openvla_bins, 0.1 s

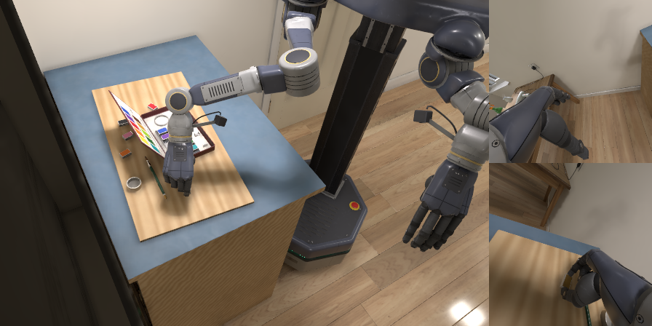R -156 64 1029, -7 64 76, 3 77 -64, 13, tips 15 27 124, 15 66 125, 7 44 68, -10 40 61, -21 40 55. L 351 111 767, -8 64 77, 51 -64 58, 96, tips 15 12 123, 21 -106 124, 4 -106 125, -13 -107 122, -28 -104 102. Base. Camera 877, 8 -64 -76

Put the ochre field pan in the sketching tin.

128 113 129 128 133 134 1 128 128 128 128 128 128 128 128 128 128 128 128 128 128 128 128 128 128 128 128 128 255 128 128 128 128 128 128 128 128 128 128 128 128 128 128 128 128 128 128
